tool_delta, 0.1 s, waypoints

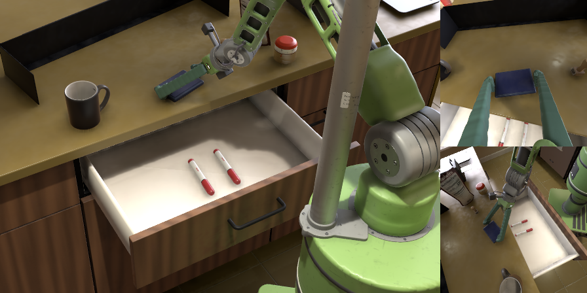R -87 1193 1586, -52 71 47, 67 0 74, 123. Camera 1416, 2 67 74, 100 -2 0

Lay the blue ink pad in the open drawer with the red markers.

R500500500500500500491
